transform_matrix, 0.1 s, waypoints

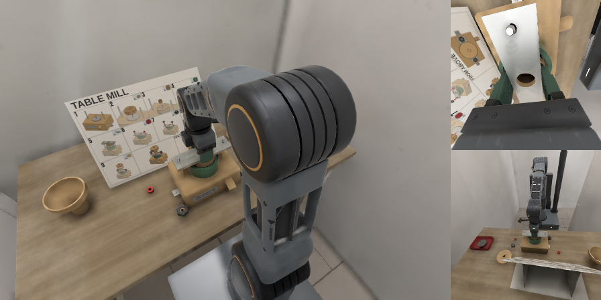R 411 -27 155, 1 0 -100, -100 0 -1, 52. Base. Camera 7 127 662, 56 -33 -76, -51 -86 0
matrix: 0.000 -1.000 0.005 0.411 -1.000 0.000 -0.001 -0.027 0.001 -0.005 -1.000 0.155; gripper: 0.052
base: 0.000 0.000 0.000

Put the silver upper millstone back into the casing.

matrix: 0.011 -1.000 0.004 0.411 -1.000 -0.011 -0.008 -0.027 0.008 -0.004 -1.000 0.149; gripper: 0.042
base: 0.000 0.000 -0.001
